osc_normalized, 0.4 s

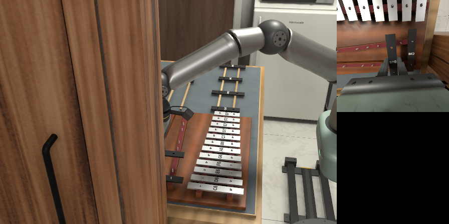R 627 338 959, 0 0 -100, -4 100 0, 24. Base. Camera 354 1282 1714, 21 -82 -53, -97 -23 -3

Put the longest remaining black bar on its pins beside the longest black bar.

[-0.016, 0.150, -0.121, 0.000, 0.000, 0.000, 0.62, 0.000, 0.000, 0.000]
